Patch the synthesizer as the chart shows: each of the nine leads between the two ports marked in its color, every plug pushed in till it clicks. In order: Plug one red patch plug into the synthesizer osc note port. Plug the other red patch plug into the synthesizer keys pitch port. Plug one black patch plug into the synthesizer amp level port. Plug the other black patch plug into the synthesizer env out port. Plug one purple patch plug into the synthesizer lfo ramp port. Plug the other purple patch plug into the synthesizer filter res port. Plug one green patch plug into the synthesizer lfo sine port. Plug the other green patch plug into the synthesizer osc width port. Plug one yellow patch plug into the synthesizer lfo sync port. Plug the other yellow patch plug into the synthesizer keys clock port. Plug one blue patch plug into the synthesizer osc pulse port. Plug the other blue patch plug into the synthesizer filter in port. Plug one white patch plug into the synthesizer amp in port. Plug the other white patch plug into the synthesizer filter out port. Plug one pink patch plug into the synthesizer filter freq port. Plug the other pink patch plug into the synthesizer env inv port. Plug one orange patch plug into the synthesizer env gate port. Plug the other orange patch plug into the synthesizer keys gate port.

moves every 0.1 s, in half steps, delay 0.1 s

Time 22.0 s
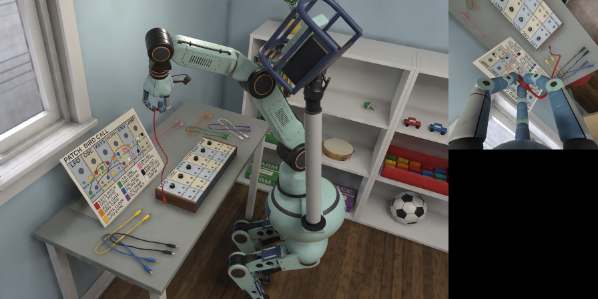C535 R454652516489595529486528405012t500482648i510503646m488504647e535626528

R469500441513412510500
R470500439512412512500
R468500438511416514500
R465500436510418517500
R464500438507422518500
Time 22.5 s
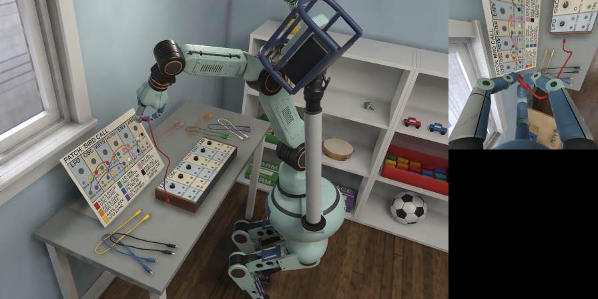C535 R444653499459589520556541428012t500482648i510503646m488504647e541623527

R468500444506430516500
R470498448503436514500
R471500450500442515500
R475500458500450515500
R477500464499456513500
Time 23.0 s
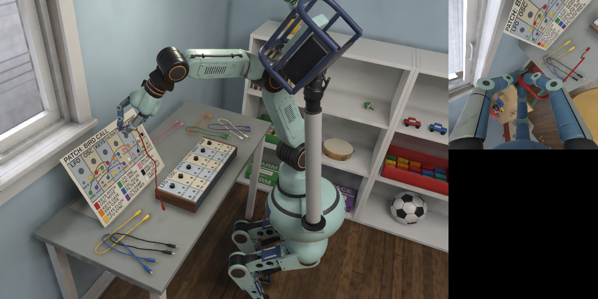C535 R435652483443582493580554473012t500482648i510503646m488504647e544621529

R478500466498462510500
R482500472497472507500
R485500478498480505500
R491500485498486504500
R493500490498492504500
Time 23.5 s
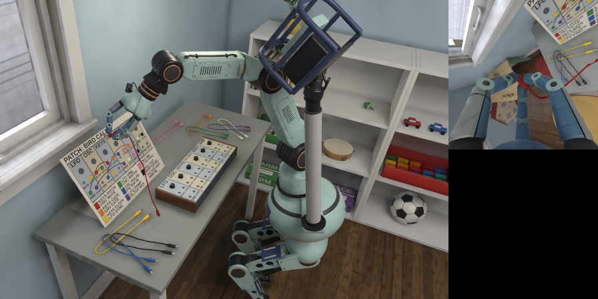C535 R430652475441577476580560496012t500482648i510503646m488504647e542622529

R496500494499496502500
R499500497498498499500
hold
R500500500
hold
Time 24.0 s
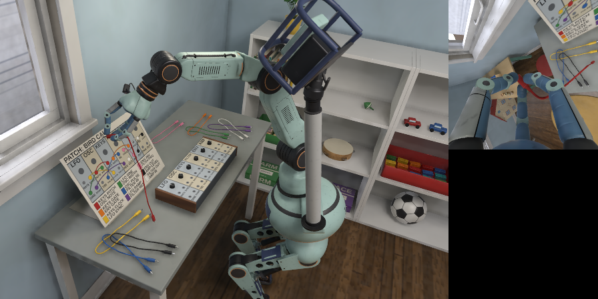C535 R429652474442577473580560498012t500482648i510503646m488504647e541622529

hold
hold
hold
hold
hold
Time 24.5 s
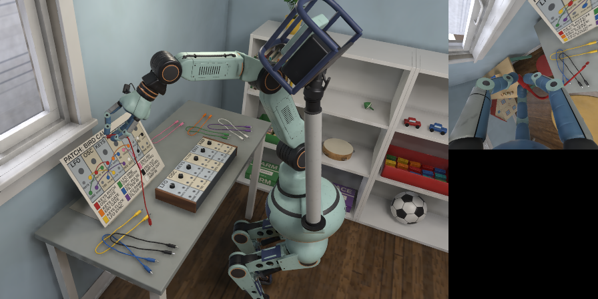C535 R429652474442577473580560498012t500482648i510503646m488504647e541622529

hold
hold
hold
hold
hold
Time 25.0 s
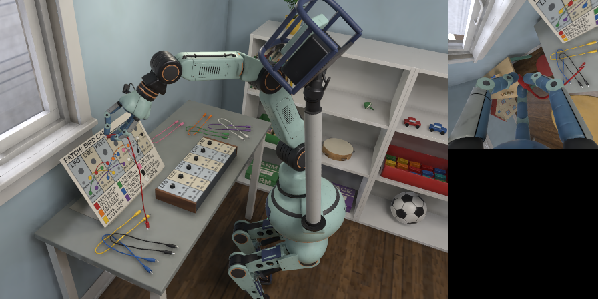C535 R429652474442577473580560498012t500482648i510503646m488504647e541622529

hold
hold
hold
hold
hold
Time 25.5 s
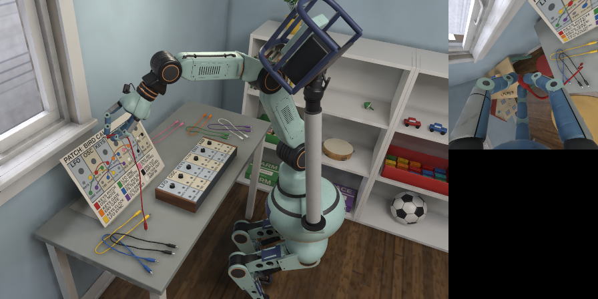C535 R429652474442577473580560498012t500482648i510503646m488504647e541622529

hold
hold
hold
hold
hold
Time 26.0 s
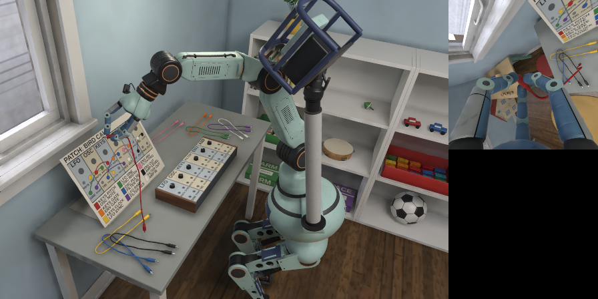C535 R429652474442577473580560498012t500482648i510503646m488504647e541622529

hold
hold
hold
hold
hold
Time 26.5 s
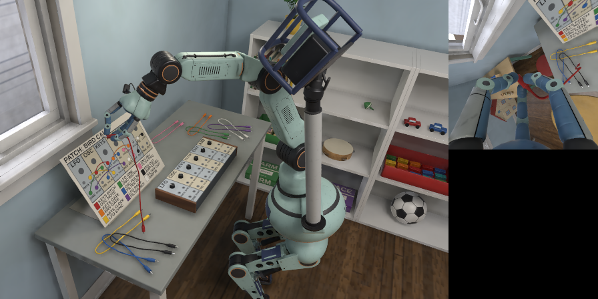C535 R429652474442577473580560498012t500482648i510503646m488504647e541622529

hold
hold
hold
hold
hold
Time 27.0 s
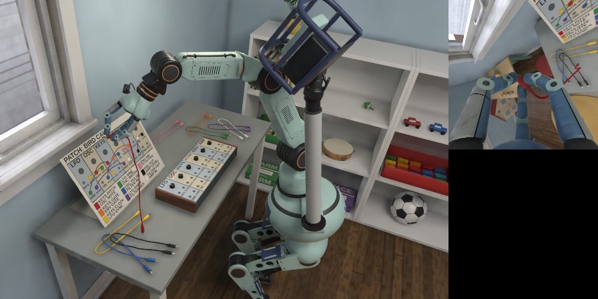C535 R429652474442577473580560498012t500482648i510503646m488504647e541622529

hold
hold
hold
hold
hold
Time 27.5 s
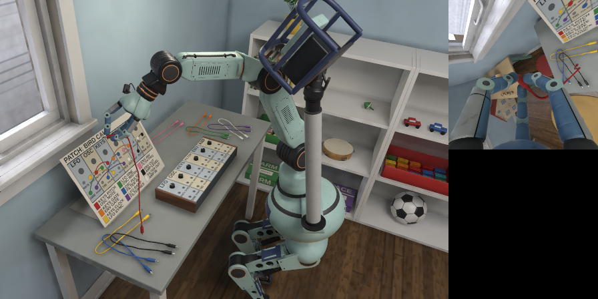C535 R429652474442577473580560498012t500482648i510503646m488504647e541622529

hold
hold
hold
hold
hold
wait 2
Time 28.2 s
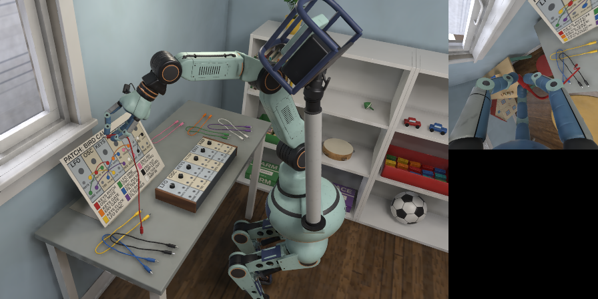C535 R429652474442577473580560498012t500482648i510503646m488504647e541622529

R500522500
R500546500
R500572500
R501592503
R505606509503506493500
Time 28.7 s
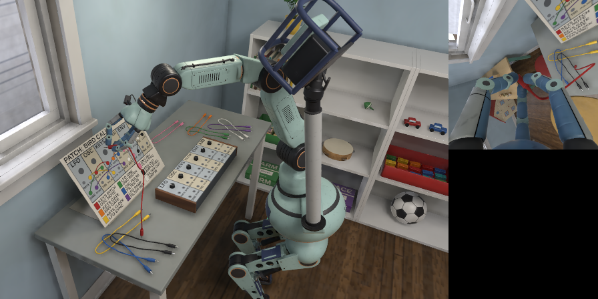C535 R429662473442577473580560498012t500482648i510503646m488504647e543622530

R514612519505514485500
R529602539504526471500
R544590559504538460500
R554568576502546451500
R560554587499552443500
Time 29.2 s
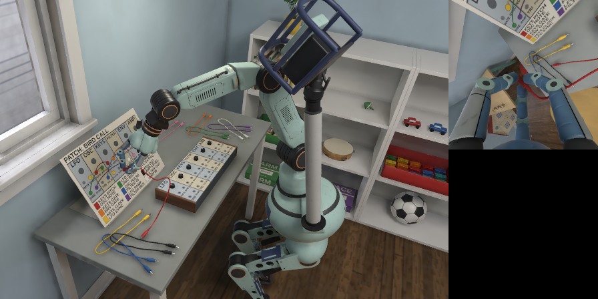C535 R436689482454587485588544484012t500482648i510503646m488504647e541622530

R562544593490556439500
R562540593483556438500
R563540595476558439500
R563542595471558441500
R563542595464554447500
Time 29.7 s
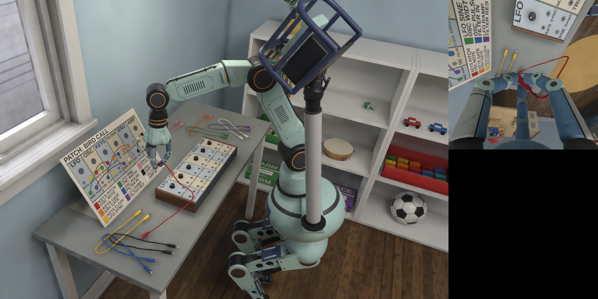C535 R454703506499599485578491438012t500482647i510503646m488504647e537624536

R566546599457554453500
R567552597456552461500
R560562587459546469500
R546574568467538477500
R535584550472530484500
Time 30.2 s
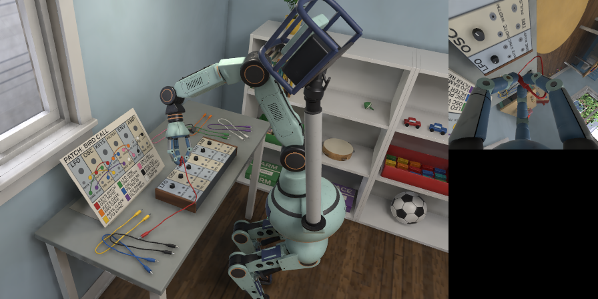C535 R474718532518578441525438426012t500482647i510503646m488504647e535625549

R520574529484516491500
R510560513495506498500
R503542503
R501526503
R502514501
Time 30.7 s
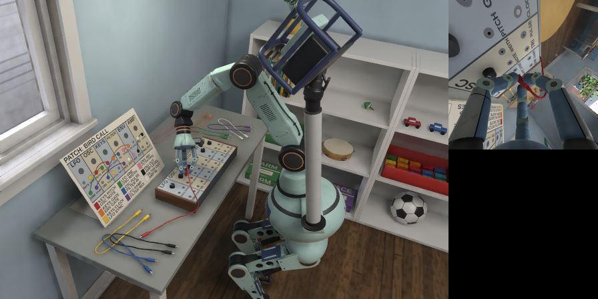C535 R477734537515570431513429431012t500482647i510503646m488504647e528632557

R500506500
hold
hold
hold
R506508496
R510518491
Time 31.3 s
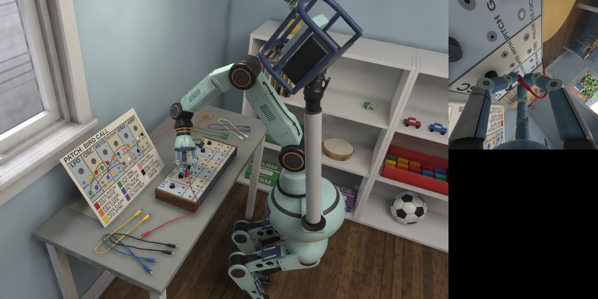C535 R477736537515571431513429431012t500482647i510503646m488504647e527632557

R508518492
R503512497501500498500
R500508500
R500508500
R500506500
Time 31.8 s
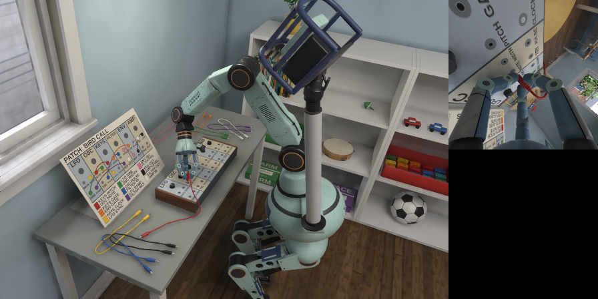C535 R479739536516571431513429430012t500482647i510503646m488504647e526633557

R500504500
R500504500
hold
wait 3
R500502500
R499504502
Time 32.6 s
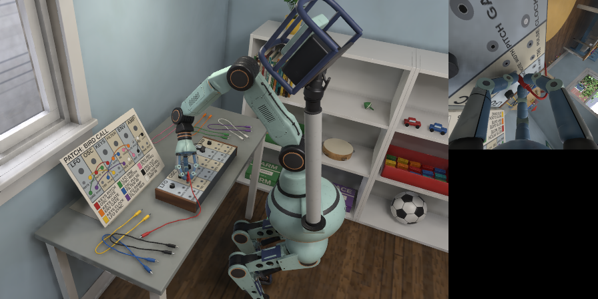C535 R479740536516571431513429430012t500482647i510503646m488505647e525634557

R499506502
R500508500
R500508500
R500508500
hold
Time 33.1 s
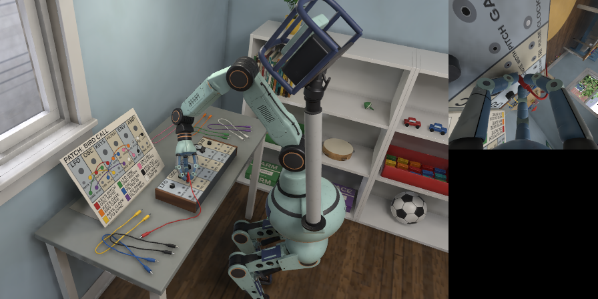C535 R479741536516571431513429430011t500483647i510504646m488505647e525634558

R500504500
hold
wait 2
R501502498507500503500i493498497m507498497
R499500497519500506500i499500500m501500500
R501496494538500508500t500498500i502501500m498501500
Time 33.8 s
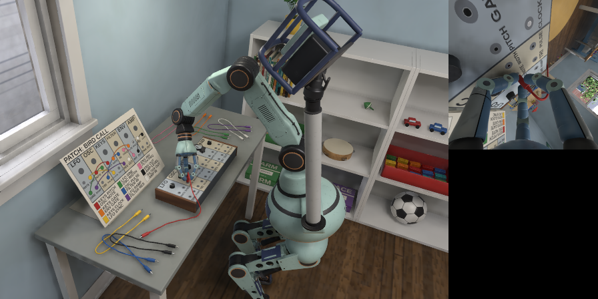C535 R479742536515573434514432428012t500483647i510504646m487506647e525634557

R502494490554500511500t500495500i503502500m496502500
R503490488563500515500i506505500m494504500
R500490489565498515500t500499500i506505500m496504500
R499490488559498515500i504504500m498502499
R498494490546500514500
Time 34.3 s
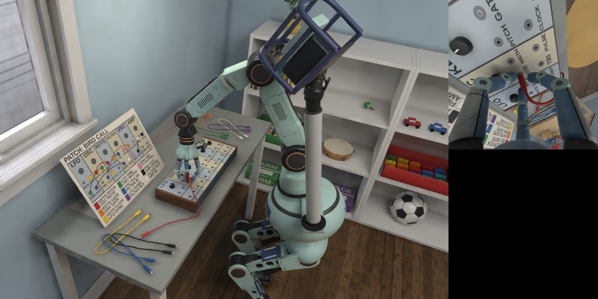C535 R479741535505598480520479404024t500479647i516509646m482510647e539623545

R498496495529500508500
R499498497515500505500
hold
hold
hold
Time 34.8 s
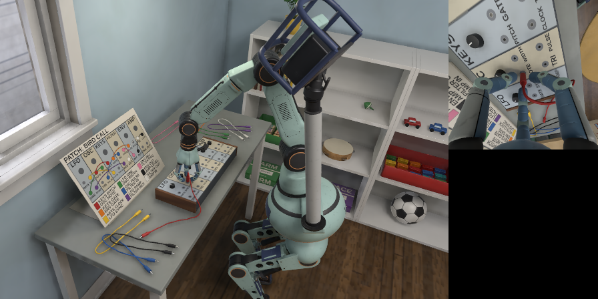C535 R479740535500600499520499402024t500480647i517510646m482510646e544620541

R502502501t500506499i496498500m504498500
R503502503501500498500
Rt500506499i496498500m504498500
Rt500505500i496498500m504498500
Ri496498500m504498500
Rt500504500i496498500m504498500
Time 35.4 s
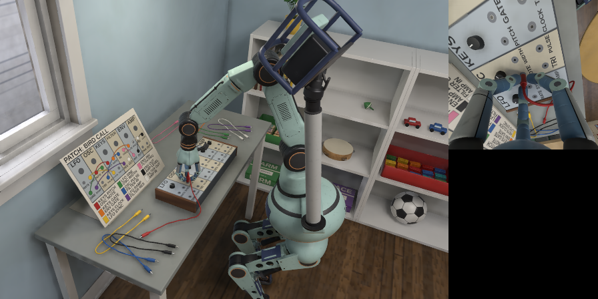C535 R479740535500600500520500402012t500487646i513507647m487507646e544620541

Rt500499500i496497500m504498500
R500502500t500504498i495497497m505498497
R500506500t500513493i485491490m515492490
R499512502t500521488i476486481m524486482
R501514503t500522486i473485479m526485479
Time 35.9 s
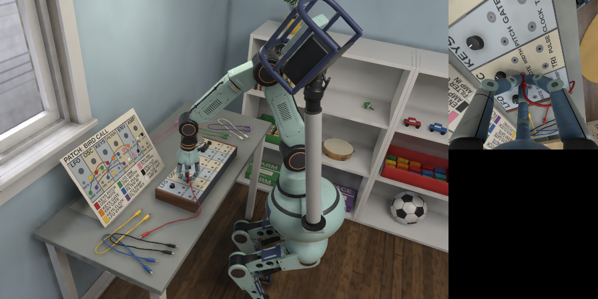C535 R479741535500600500520500402006t500489646i510506646m490506646e543620541

R501518503m526485480
R499520502
R500520500i475485480
R500516500
R500512500
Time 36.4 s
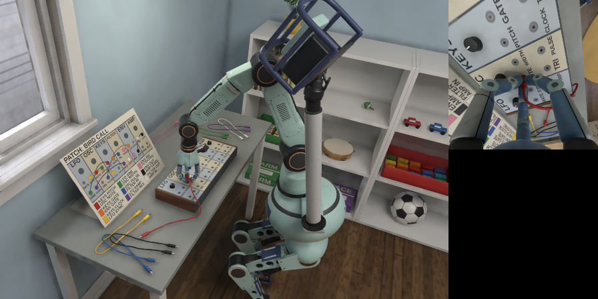C535 R479743536500600500520500402005t500490645i509506645m490506645e542621541

R500508500
R500506500
hold
R500506500
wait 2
R500504500t500511494i486492491m514492491
R500500500t500499500i499500500m501500500
R500490500t500498500i502501500m498501500
R500478500t500497500i502501500m498501500
R500456500
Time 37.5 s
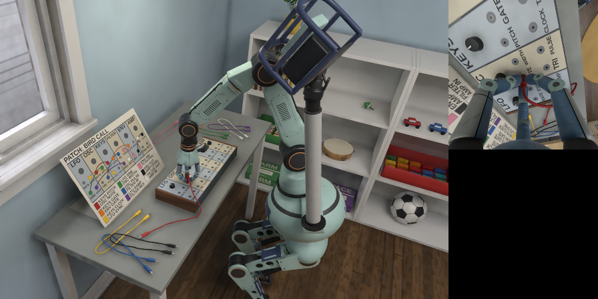C535 R479741536500600500520500402010t500488646i511507646m488507646e543621541

R500444500
R498444495500502500500t500498500i501501500m499501500
R494450484500508500500t500498501i502501501m498501501
R486456468502532501500t500498501i502501501
R476460450504558500500t500498501i502501501
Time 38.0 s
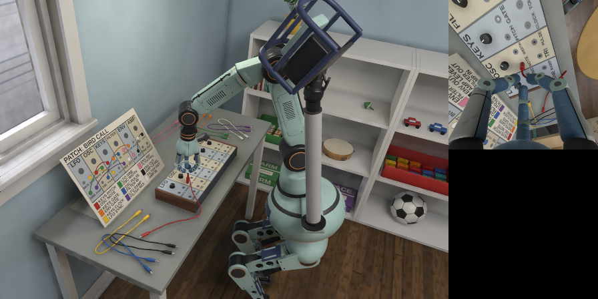C535 R478727533500600500514500401014t500485646i513508646m487508646e550618542

R473472442505574498500
R471484441505582498500
R472492444503584499500
R475496448503584499500
R476500450503586497500
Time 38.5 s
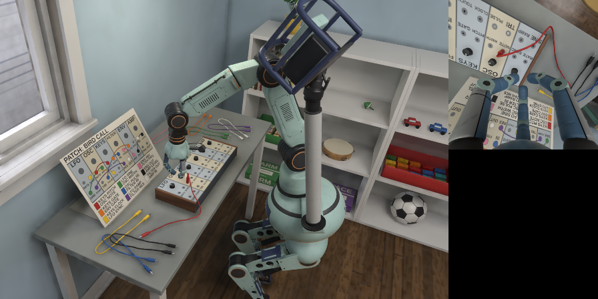C535 R471721518503600504446505416016t500484647i514508647m486508646e545620538

R476502450502586495500
R476502455500586496500
R478500455500586496500
R479500458500584496500
R479500458500584496500
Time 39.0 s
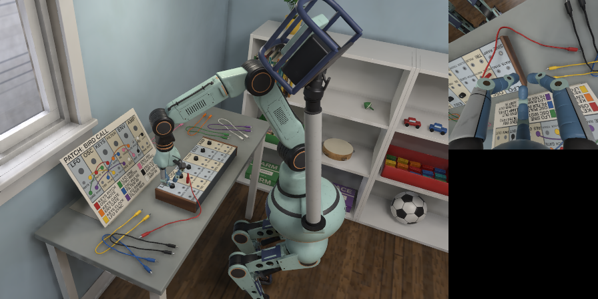C535 R465721507510600502404510474016t500484647i514508647m486508646e534626532

R479500458500584496500
R479502458498586495500
R480502461496584494500
R480500461495584496500
R481500459495586496500
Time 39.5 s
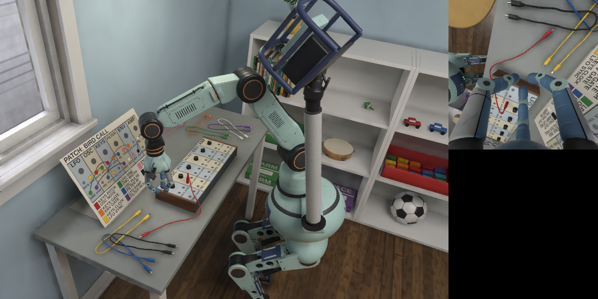C535 R459721494513599491419516557016t500484647i514508647m486508646e528631529

R481500459495586498500
R479500458495584498500
R481502454494584499500
R481508453494584499500
R481514453494584499500
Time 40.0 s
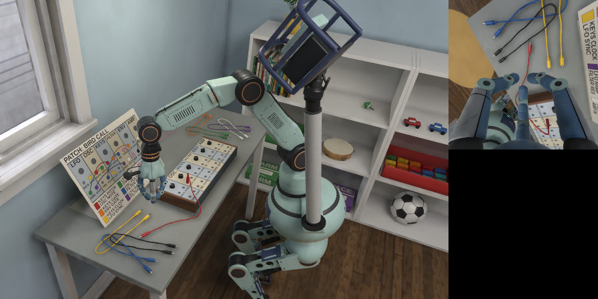C535 R453722482503598480485520597016t500484647i514508647m486508646e526632527

R485526454493584501500
R491538455495586502500
R501550468495580502500
R509560480496570505500
R512556492497552503500
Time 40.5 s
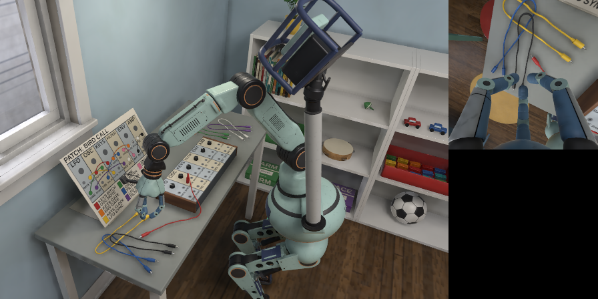C535 R450730471488597479551524582016t500483647i514508647m486508646e527633522

R513550499497534501500
R511536500499516502500
R506524501
R504512502
hold
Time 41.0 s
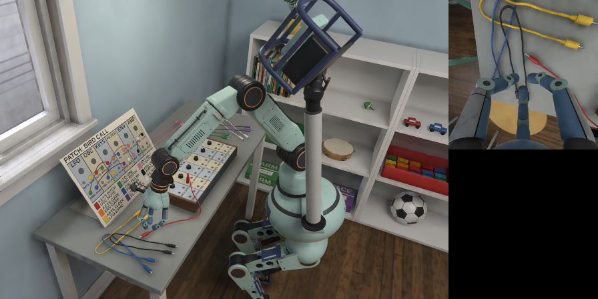C535 R452742471480596482572527564016t500484647i514508647m486508646e526634520

R500502500
hold
hold
hold
R490514509
R477530518
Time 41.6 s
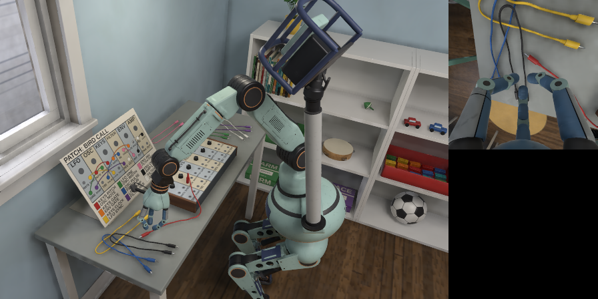C535 R452743471480596482572527565016t500484647i514508647m486508646e526634520

R473544521500498500500
R477550518
R486546511
R493540506
R499528502
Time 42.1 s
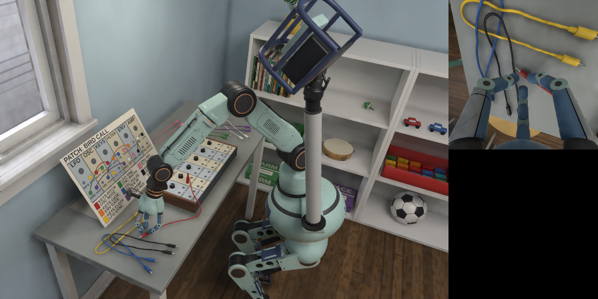C535 R447754475481596482571527565016t500484647i514508647m486508646e519640520

R500516500
R500508500
hold
hold
hold
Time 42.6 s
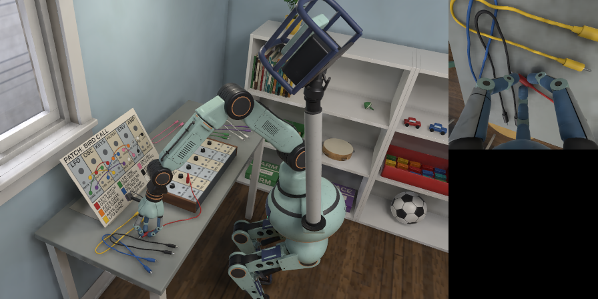C535 R447757475480596482571527565016t500484646i514508647m486508646e518642519

Rt500499500
hold
Rt500499501
R499504502t500499501
R498504499
R495506496
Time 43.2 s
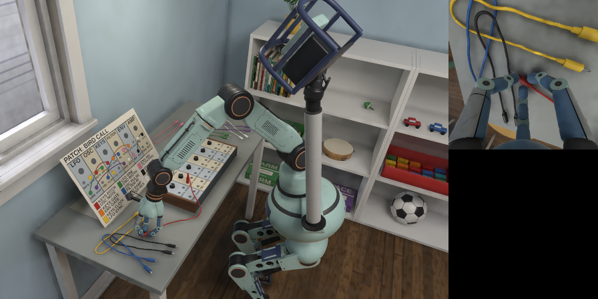C535 R446757475480596482571527565017t500484646i514508647m486508646e518642519

R495506496
R497506497t500498501m500501500
R499504497m500501500
hold
hold
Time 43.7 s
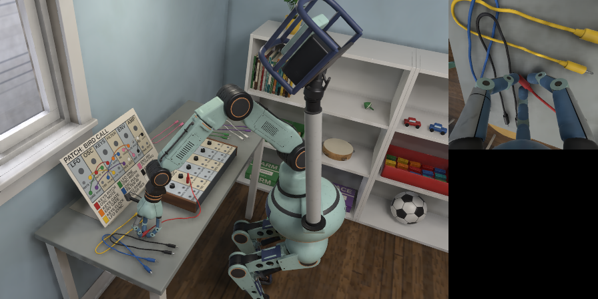C535 R446758475480596482571527565017t500483646i514508647m485508647e517643519

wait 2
Ri488493496m512493496
Ri487492495m514492495
Ri487493495m514492494
Ri484492491m517492491
Rt500501500
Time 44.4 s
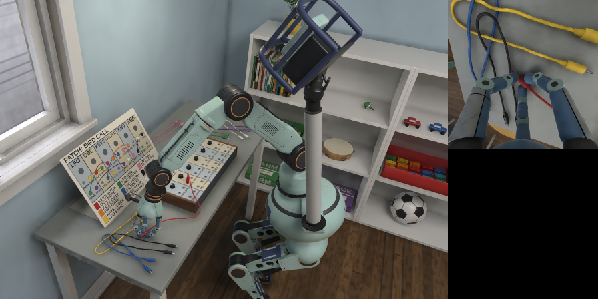C535 R446758475480596482571527565012t500482647i511504646m488505647e517643519

hold
Ri484495492m516494492
hold
hold
R501484503
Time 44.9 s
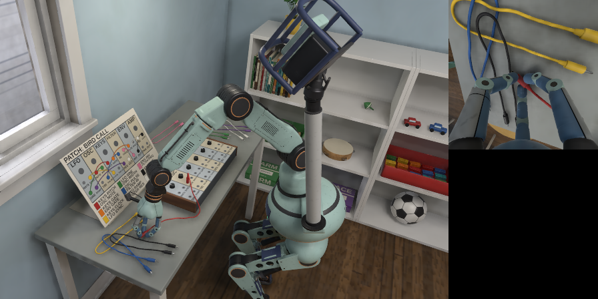C535 R446758475480596482571527565012t500481647i511503646m488504647e517643519

R506460511501498498500
R509430519507492494500
R512410523512488488500
R515398531519482482500
R519394541525478478500m516496492
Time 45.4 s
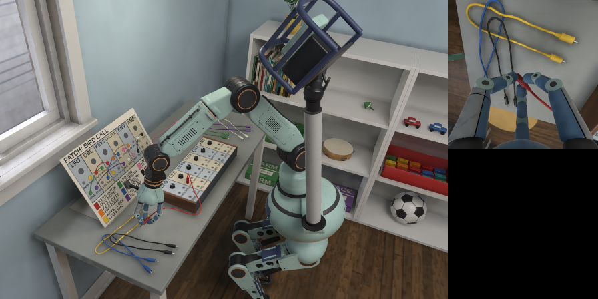C535 R448742479487598486568519571012t500481648i510502646m488503647e522637522

R528404560530474476500
R540424579533470475500
R547454593536470477500
R552480601540470478500
R555494605542468479500
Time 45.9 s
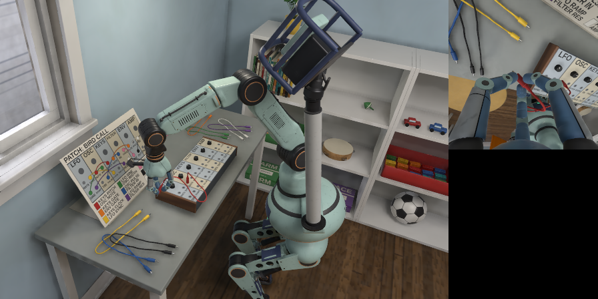C535 R459722500507599514547484587012t500481648i510502646m488503647e528631525

R556498607544468480500
R557500608544468484500
R558502611543470486500
R559504609542472490500
R557510608538474493500
